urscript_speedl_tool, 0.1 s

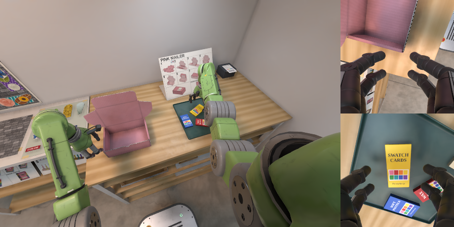R 192 652 630, 0 100 0, 69 0 -72, 88, tips 18 -52 147, 18 52 147, -18 52 147, -18 -52 147. L -347 577 287, 4 98 20, 48 15 -86, 40, tips 18 28 146, 18 -28 147, -18 -28 146, -18 28 147. Base. Head -19 50. Camera 1540, 0 77 64, 100 0 0

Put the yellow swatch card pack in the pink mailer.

speedl(in_tool([-0.003, 0.013, 0.103, 0.00, 0.00, 0.00]), a=5) # right
rq_move(96) # right
set_thumb([0.000, 0.026, 0.000]) # right
set_index([0.000, -0.026, 0.000]) # right
set_middle([0.000, -0.021, 0.000]) # right
set_ring([0.000, 0.027, 0.000]) # right
speedl(in_tool([0.000, 0.000, 0.000, 0.00, 0.00, 0.00]), a=5) # left
rq_move(172) # left
set_thumb([0.000, 0.000, 0.000]) # left
set_index([0.000, 0.000, 0.000]) # left
set_middle([0.000, 0.000, 0.000]) # left
set_ring([0.000, 0.000, 0.000]) # left
set_base([0.000, 0.000, 0.00])
set_head([0.00, 0.00])
